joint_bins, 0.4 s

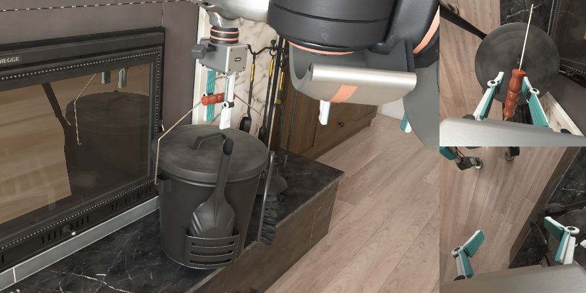R joints 124 -4 -97 86 -116 100 -121, 545 102 453, 0 0 -100, 0 100 0, 144. L joints -54 140 63 71 126 -83 5, 740 382 371, -1 0 -100, 73 68 0, 45. Torso joints 102. Camera -263 374 751, 91 0 -41, 4 -100 9

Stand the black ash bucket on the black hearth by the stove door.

128 128 128 128 128 128 128 255 128 127 128 129 128 129 128 10 128
